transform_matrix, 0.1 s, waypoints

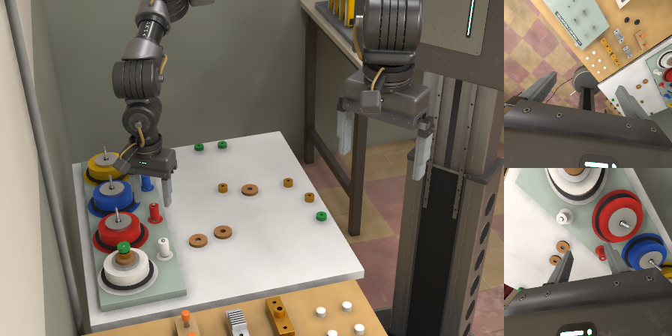R 531 -425 124, 0 0 -100, 35 -94 0, 58. L 603 142 468, 0 0 -100, 0 -100 0, 110. Base. Camera 1431 542 1041, -66 -51 -54, -60 80 -3
right matrix: 0.938 0.348 -0.001 0.531 0.348 -0.938 -0.002 -0.425 -0.002 0.002 -1.000 0.124; gripper: 0.058
left matrix: 1.000 0.000 0.000 0.603 0.000 -1.000 0.000 0.142 0.000 0.000 -1.000 0.468; gripper: 0.110
base: 0.000 0.000 0.000

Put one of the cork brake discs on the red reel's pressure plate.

right matrix: 0.938 0.347 -0.002 0.495 0.347 -0.938 0.001 -0.376 -0.002 -0.002 -1.000 0.082
